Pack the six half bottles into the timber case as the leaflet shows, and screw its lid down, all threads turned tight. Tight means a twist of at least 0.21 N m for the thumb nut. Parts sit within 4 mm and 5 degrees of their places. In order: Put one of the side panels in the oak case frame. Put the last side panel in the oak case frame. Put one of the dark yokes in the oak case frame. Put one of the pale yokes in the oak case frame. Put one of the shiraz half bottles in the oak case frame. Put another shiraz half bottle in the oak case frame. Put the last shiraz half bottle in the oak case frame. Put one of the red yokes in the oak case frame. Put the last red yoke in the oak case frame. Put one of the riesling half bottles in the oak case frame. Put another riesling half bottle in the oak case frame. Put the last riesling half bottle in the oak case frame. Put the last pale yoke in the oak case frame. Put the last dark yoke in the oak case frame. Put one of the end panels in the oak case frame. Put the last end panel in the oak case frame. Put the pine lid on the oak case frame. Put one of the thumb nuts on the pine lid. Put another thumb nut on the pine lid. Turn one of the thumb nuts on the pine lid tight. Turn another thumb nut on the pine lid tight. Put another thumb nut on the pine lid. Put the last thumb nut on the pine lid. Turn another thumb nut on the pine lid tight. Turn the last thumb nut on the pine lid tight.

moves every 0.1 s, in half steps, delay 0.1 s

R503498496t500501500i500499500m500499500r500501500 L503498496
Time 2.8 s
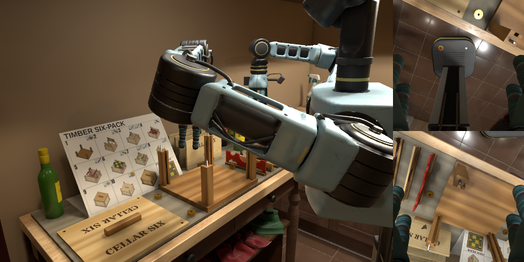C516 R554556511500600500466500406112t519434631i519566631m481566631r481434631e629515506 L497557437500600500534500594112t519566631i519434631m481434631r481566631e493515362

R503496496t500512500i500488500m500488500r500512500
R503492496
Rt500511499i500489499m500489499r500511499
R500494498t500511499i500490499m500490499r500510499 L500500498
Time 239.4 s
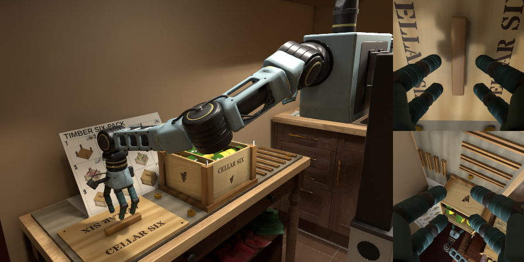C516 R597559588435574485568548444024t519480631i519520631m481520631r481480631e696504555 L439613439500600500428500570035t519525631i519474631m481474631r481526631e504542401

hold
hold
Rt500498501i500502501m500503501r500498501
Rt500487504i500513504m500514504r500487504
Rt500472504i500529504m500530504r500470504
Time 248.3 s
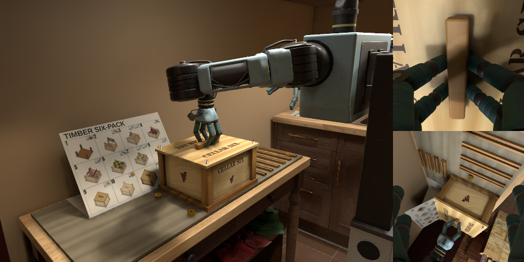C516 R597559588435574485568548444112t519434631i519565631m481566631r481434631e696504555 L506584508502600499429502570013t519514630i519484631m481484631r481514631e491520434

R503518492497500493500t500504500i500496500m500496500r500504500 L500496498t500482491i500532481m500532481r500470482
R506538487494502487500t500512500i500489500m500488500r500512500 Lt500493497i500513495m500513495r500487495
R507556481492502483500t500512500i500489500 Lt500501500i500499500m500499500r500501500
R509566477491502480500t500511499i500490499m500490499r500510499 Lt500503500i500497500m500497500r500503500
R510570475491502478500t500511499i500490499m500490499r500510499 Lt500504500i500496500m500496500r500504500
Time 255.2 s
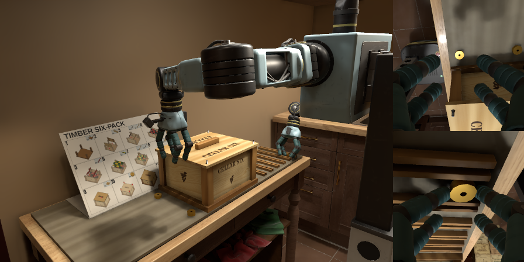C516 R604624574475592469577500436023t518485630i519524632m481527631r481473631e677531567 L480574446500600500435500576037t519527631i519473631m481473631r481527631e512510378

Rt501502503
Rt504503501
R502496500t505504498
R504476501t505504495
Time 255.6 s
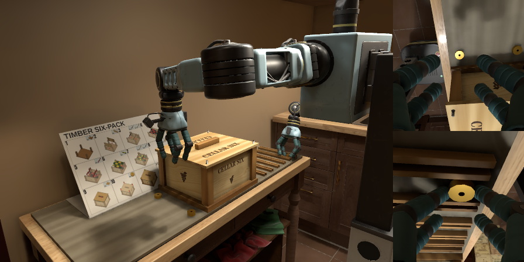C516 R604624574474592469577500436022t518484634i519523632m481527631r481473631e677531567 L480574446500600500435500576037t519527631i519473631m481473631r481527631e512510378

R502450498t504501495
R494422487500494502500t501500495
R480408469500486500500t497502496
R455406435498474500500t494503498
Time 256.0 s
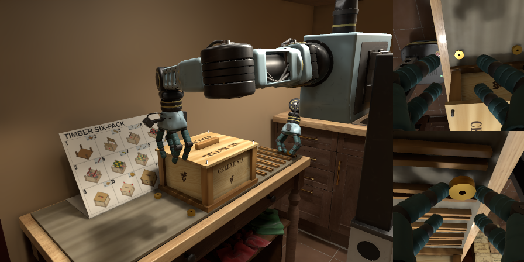C516 R604619574475592469577500436023t522484629i519523632m481527631r481473631e679528567 L480574447500600500435500576037t519527631i519473631m481473631r481527631e512510378

R429412405498466500500t494505502e471504516
R412418382498460500500t493507503e450520523
R406422373500456500500t495509503e431530528
R406422369500456502500
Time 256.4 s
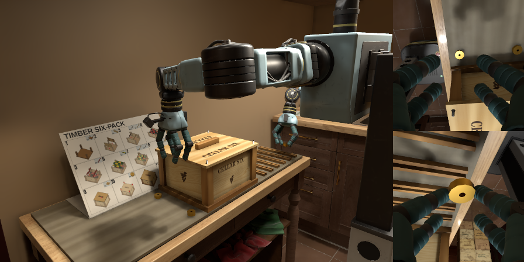C516 R595605562480592465586500449022t515485631i519523632m481527631r481473631e676527569 L480573446500600500435500576037t519527631i519473631m481473631r481527631e512510378

R406422369500456502500
R407422367498456502500
R407422367498456500500
R407422367500456500500
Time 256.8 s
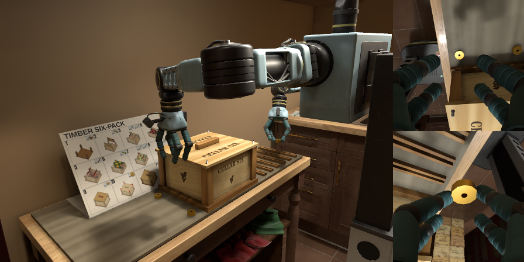C516 R580593542488592462595500470021t512488633i519525633m481527631r481473631e662533573 L480574446500600500435500576037t519527631i519473631m481473631r481527631e512510378

R406424369500456502500
R411426376500458502500
R420432385500462502500
R434442401500468502500
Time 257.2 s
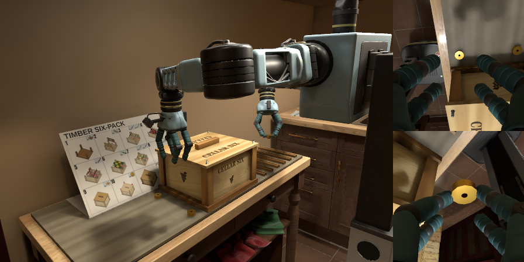C516 R565581522497592460600500493021t512488633i519525633m481527631r481473631e637538574 L479574446500600500435500576037t519527631i519473631m481473631r481527631e512510378

R446450417500472502500
R455460433498474502500
R464472446498476502500 L504498501
R474496470
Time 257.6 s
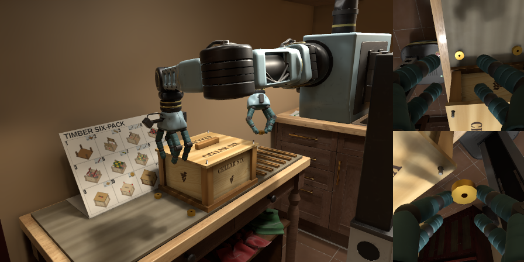C516 R555573508504592460599500510021t512488633i519525633m481527631r481473631e618537569 L479574446500600500435500576037t519527631i519473631m481473631r481527631e513510377

R485518490
R495522503
hold
R504506503500500500500
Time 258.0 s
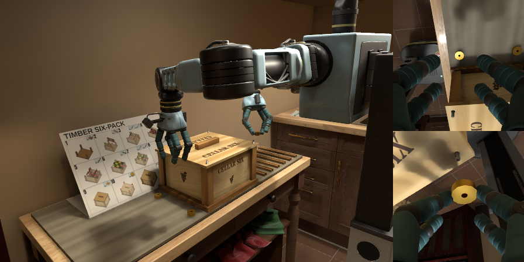C516 R552574504507591460599500517021t512488633i519525633m481527631r481473631e612537566 L479574446500600500435500576037t519527631i519473631m481473631r481527631e513510378

hold
hold
hold
R496504512
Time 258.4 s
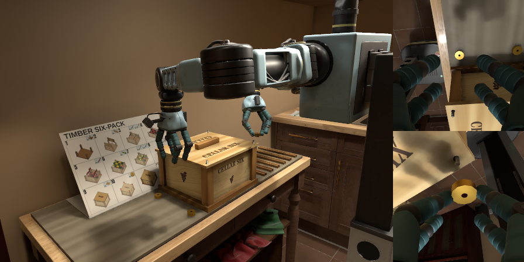C516 R552575504507591460598500517021t512488633i519525633m481527631r481473631e612538566 L479574446500600500435500576037t519527631i519473631m481473631r481527631e513510377

R491512521
R488520525
R491524521
R496518514
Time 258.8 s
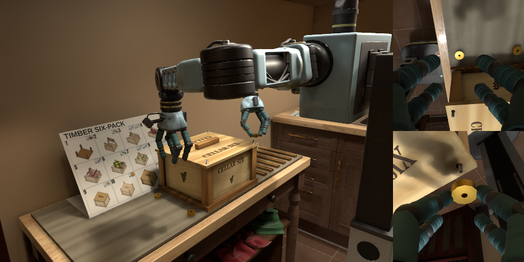C516 R550576507507591460598500517021t512488633i519525633m481527631r481473631e613538566 L479574446500600500435500576037t519527631i519473631m481473631r481527631e513510377

R499510506
R502504502
hold
hold
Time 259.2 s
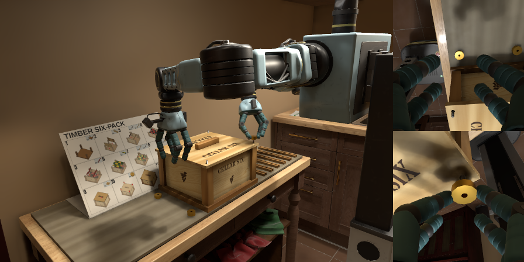C516 R549579508507591460598500517021t512488633i519525633m481527631r481473631e613538566 L479574446500600500435500576037t519527631i519473631m481473631r481527631e513510377

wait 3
R504498501
hold
hold
R504500501
R504506499
R504510499
R504512499
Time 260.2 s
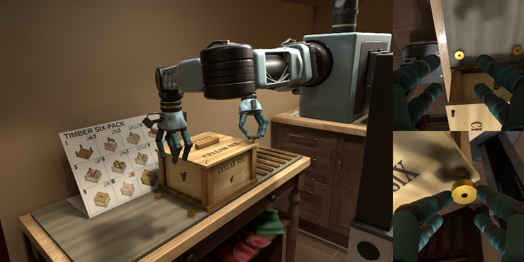C516 R550579508507591460598500517021t512488633i519525633m481527631r481473631e613539566 L479574446500600500435500576037t519527631i519473631m481473631r481527631e513510378

R504512501
R504512501
R504510501
hold
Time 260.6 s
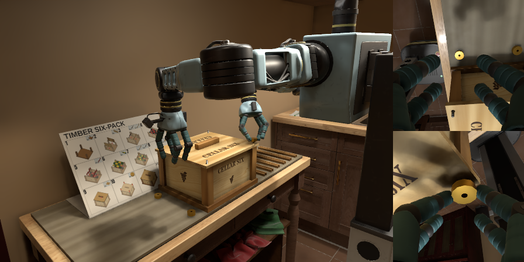C516 R550581508507591460598500517021t512488633i519525633m481527631r481473631e613539566 L479574446500600500435500576037t519527631i519473631m481473631r481527631e513510378

Rt508494497
Rt508491497
Rt507491497
Rt504497497
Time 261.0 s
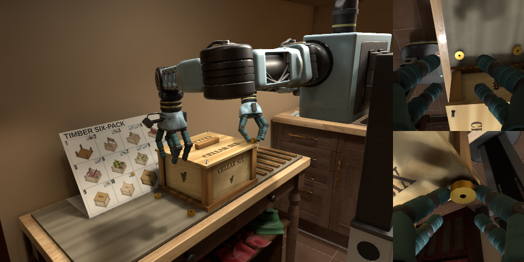C516 R550582508507591460598500517026t519481631i519523632m481527631r481473631e614540566 L480574446500600500435500576037t519527631i519473631m481473631r481527631e512510378

Rt500503500
R500500498t498505501 L497510506500494500500
Rt498504502 L487526518498480502500
Rt499503501 L472554538496462501500
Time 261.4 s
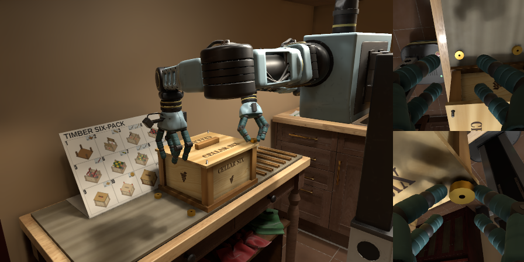C516 R550582508507591460599500517025t520482630i519523632m481527631r481473631e614540566 L479574446500600500435500576037t519527631i519473631m481473631r481527631e512510378

R500500500t499502500 L455584560495442503500
Rt498503500 L442610576493428503500
Rt498504499 L432626589493416505500e423542622
Rt499505499 L430630593493412505500
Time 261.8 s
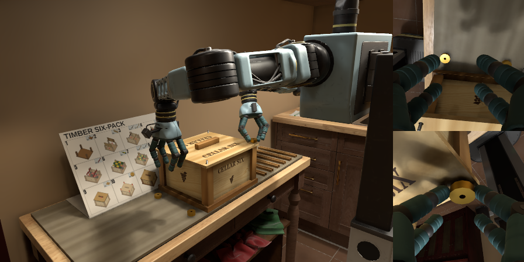C516 R550582508507591460599500517023t518484631i519524632m481527631r481473631e614540566 L473585454500600497418502558037t519527631i519473631m481473631r481527631e504513387

L430628591493414507500
Rt501503499 L441618584493426507500
Rt502502498 L459606573495444507500
L477588561497462506500
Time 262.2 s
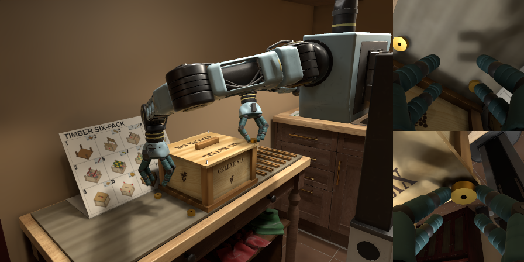C516 R550582508507591460599500517022t518486631i519525633m481527631r481473631e614539566 L462605467501600493401502516037t519527631i519473631m481473631r481527631e494521408

L491570549
L497550536
hold
hold
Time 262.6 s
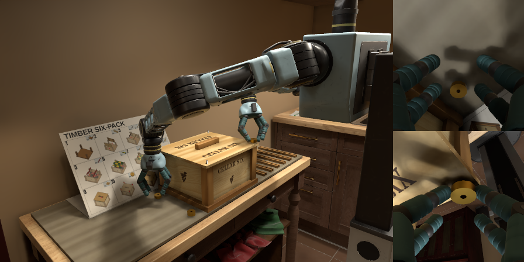C516 R550582508507591460598500517023t519485630i519524633m481527631r481473631e614539566 L459617476501600491400501500037t519527631i519473631m481473631r481527631e493528421

L504502503
hold
hold
hold
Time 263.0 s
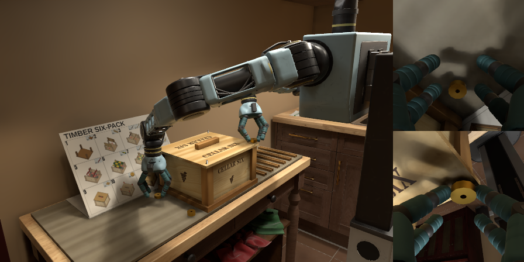C516 R550582508507591460598500517023t519485630i519524633m481527631r481473631e614539566 L459619477500600492400500500037t519527631i519473631m481473631r481527631e493529422

hold
L502514510
L505528523
L505540531
L504540529
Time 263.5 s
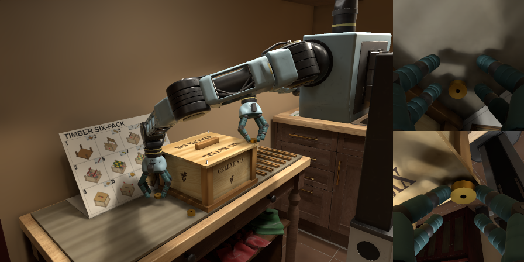C516 R550582508507591460598500517023t519485630i519524633m481527631r481473631e614539566 L459620478500600492400500500037t519527631i519473631m481473631r481527631e493530424

L503528521
hold
L503504505
hold
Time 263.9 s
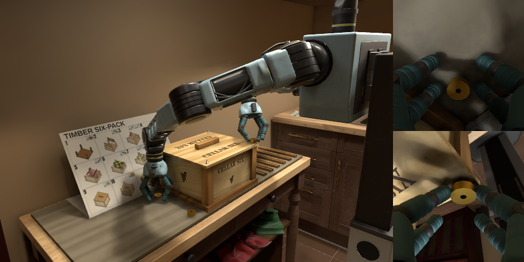C516 R550582508507591460598500517023t519485630i519524633m481527631r481473631e614539566 L459626482500600492400500500037t519527631i519473631m481473631r481527631e494533429

hold
Lm500508500r500492500
Lm500509500r500491500
Lm500509500r500491500
Lm500507500r500493500
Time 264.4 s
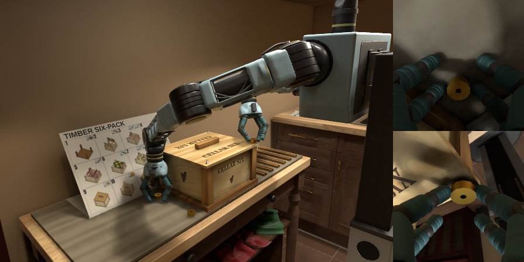C516 R550582508507591460598500517023t519485630i519524633m481527631r481473631e614539566 L459626482500600492400500500037t519527631i519473631m481478631r481522631e494533430

Lm500509499r500490499
Lm500510499r500490499
Lm500512498r500488498
Lm500514496r500486496
Lm500515495r500485495
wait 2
L502482486
L502464472498498500500
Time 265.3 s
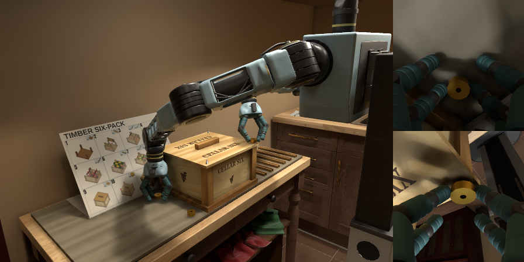C516 R550582508507591460598500517023t519485630i519524633m481527631r481473631e614540566 L459625482500600492400500500037t519527631i519473631m481481633r481520633e494533429

L498436457498494500500
L495414451500484500500
L485394465500462500500
L478382487500438500500
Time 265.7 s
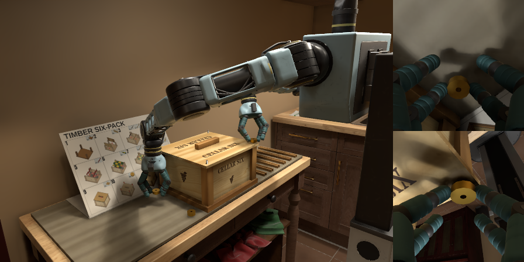C516 R550582508507591460598500517023t519485630i519524633m481527631r481473631e614539566 L458614476500600492400500493037t519527631i519473631m481481633r481520633e493527420

L476374515500418500500e490456502
L482372538500408500500
L493376558500404500500
L507382572500404500500
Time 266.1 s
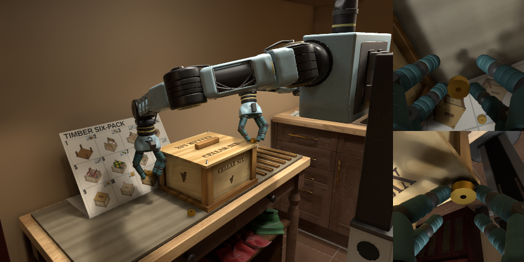C516 R550582508507591460598500517023t519485630i519524633m481527631r481473631e614540566 L455598478503600493411500455037t519527631i519473631m481481633r481520633e492522419

L520394584500408500500
L525406587500414500500
L530422583500422500500
L530438573500432500500
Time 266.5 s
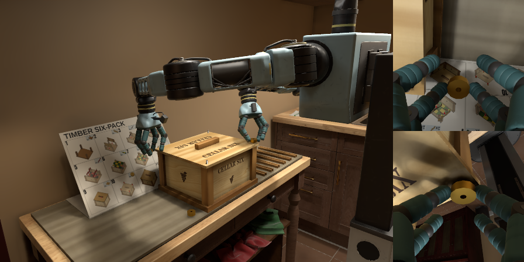C516 R550582508507591460598500517023t519485630i519524633m481527631r481473631e614540566 L457582491506600495442500419037t519527631i519473631m481481633r481520633e491518426

L529452563500442500500
L526462554500450500500
L521472546500456500500
L519482535500462500500
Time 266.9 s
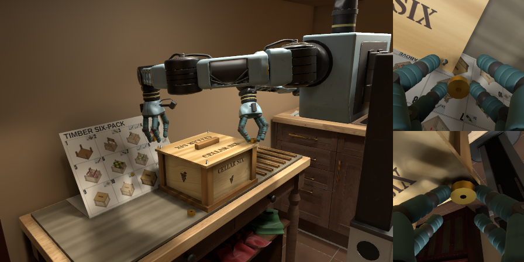C516 R550582508507591460598500517023t519485630i519524633m481527631r481473631e613540566 L461574501508600497470499405037t519527631i519473631m481481633r481520633e491515433

L519502523502472500500
L519518511
L516522502
hold
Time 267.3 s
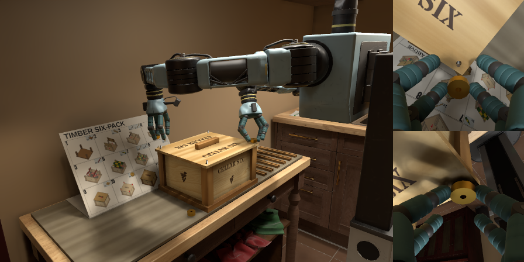C516 R550582508507591460598500517023t519485630i519524633m481527631r481473631e613540566 L463575505508600498485500401037t519527631i519473631m481481633r481520633e491515436

hold
hold
hold
L512512498
L521524497
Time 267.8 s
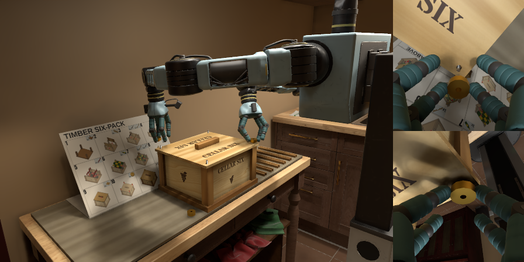C516 R550582508507591460598500517023t519485630i519524633m481527631r481473631e614540566 L464576504508600499485500401037t519527631i519473631m481481633r481520633e491516435

L523524495
hold
hold
hold
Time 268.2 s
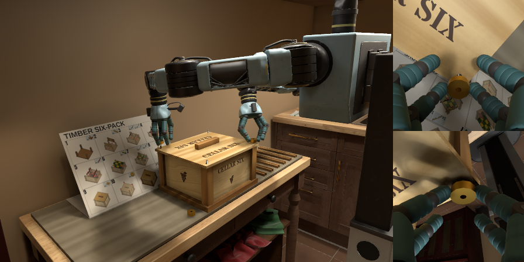C516 R550582508507591460598500517023t519485630i519524633m481527631r481473631e613540566 L466580504508600499485500401037t519527631i519473631m481481633r481520633e491517434

hold
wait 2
L502502500
L502506500
L502510500
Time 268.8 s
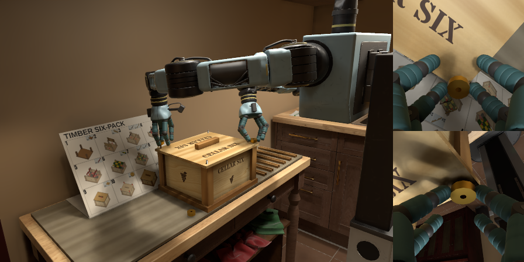C516 R550582508507591460598500517023t519485630i519524633m481527631r481473631e613540566 L466580504508600499485500401037t519527631i519473631m481481633r481520633e491518434

L502512500
L502512498
L502512498
hold
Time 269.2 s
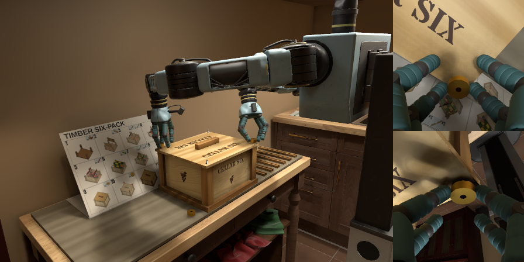C516 R550582508507591460598500517023t519485630i519524633m481527631r481473631e613540566 L466582504508600499485500401037t519527631i519473631m481481633r481519633e491519434

L504506501
hold
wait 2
R502500500500498500500t500500501i500497499 L502500500500498500500m500502499r500498499
R502500500500494500500t500499500i500499500 L502500500500496500500m500499500r500499500
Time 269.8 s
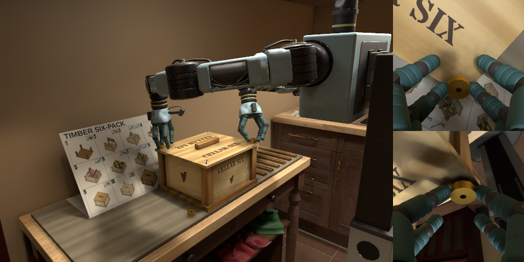C516 R550582508507591460598500517023t519485630i519524632m481527631r481473631e613540566 L466583504508600499485500401037t519527631i519473631m481481633r481520633e491519434

R504500499500486500500t500498500i500502500m500502500r500498500 Lt500502500i500498500m500498500r500502500
R504500499502472502500t500496500i500505500m500505500r500495500 L504500499500496502500t500499500i500501500m500498500
R511500496513440508500m500502500r500498500 L506494499502494514500i500503500m500499500
R517502494528404516500t500494500i500502500m500498500r500502500 L508486499502494529500i500503500
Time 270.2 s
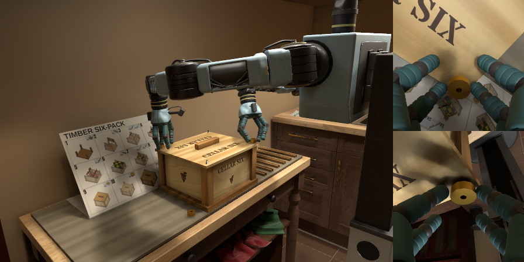C516 R550582508510591461597500526029t519482631i519527633m481529631r481471631e612539565 L466583504507600499487500401038t519527631i519473631m481479633r481522633e491519434

R523504495537378526500t500494500i500499499m500496500r500504500 L508478499503494531500
R526504500538364532500i500498499 L508476499503494523500m500499500r500501500
R525504508529360533500t499497500i500498499 L502480500502492512500m500497499r500503499
R522504515518358529500 L498488502501492506500m500494499r500505499
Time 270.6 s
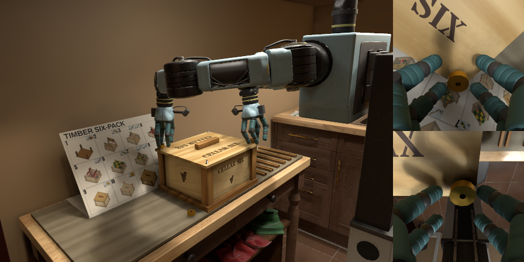C516 R553583508514598486563502578035t519475631i519527632m481526631r481474631e606535563 L466580504493600500490500400034t519526631i519475631m481478633r481522633e491517431

R515504520509358520500 L487494504500492502500m500496499r500504499
R511502524504358511500i500499500 L481498503500492502500i500499500r500502499
R505500523501356504500 L475498502500492500500m500500499r500500499
R499500522502356500500 L474498500
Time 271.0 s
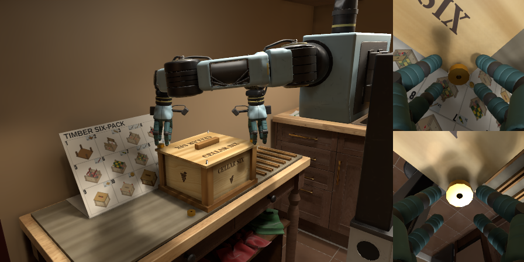C516 R555584512508600500492500600035t518474631i519526631m481526631r481474631e605530565 L464580505492600500495499400035t519526631i519475631m481474632r481526632e491517431

R493500519500356500500 L472498500500494500500
R489500517500358500500 L474498500500494500500
R488500514500358500500 L478498501500492502500
R486498512500356500500 L486500500500492502500
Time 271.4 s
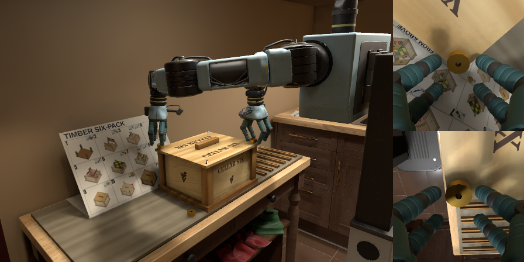C516 R553584515505600506425500566035t518474631i519526631m481526631r481474631e604525566 L459580505492600500498499400035t519526631i519474631m481474631r481526631e491517433

R485498506500356500500 L492506501500492502500
R484498502502356500500 L498514498500492500500
R482498497500356502500 L500520498502492500500
R482500495502364502500 L502522498e501504504
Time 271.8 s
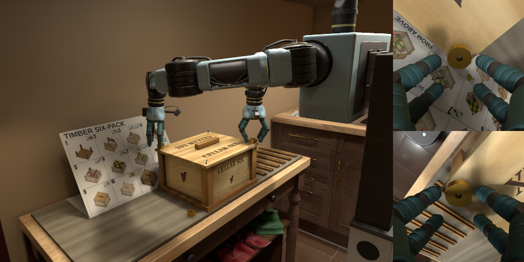C516 R550584516499600508401500487035t518474631i519526631m481526631r481474631e604521566 L458582505492600499503499400035t519526631i519474631m481474631r481526631e491518434

R488498496500398500500 L502518498500494500500e501502508
hold
R500500500500474500500 L504502499500498502500
hold
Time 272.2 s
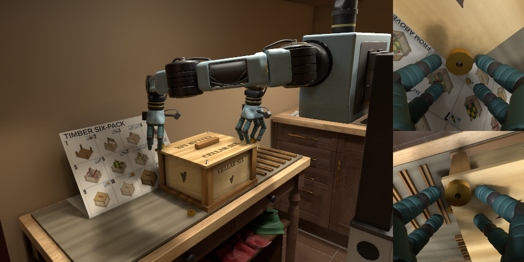C516 R548584515496600507415500447035t518474631i519526631m481526631r481474631e603519566 L457584505492600499505500400035t519526631i519474631m481474631r481526631e491518435

L504498499
L504498499500500500500
R504498499t500505501i500493500m500494500r500507500 Lt500494500i500505500m500506500r500494500
R504498499500502500500t500503500i500497499m500497499r500503499 L504498501500502500500t500495500i500504500m500504500r500496500
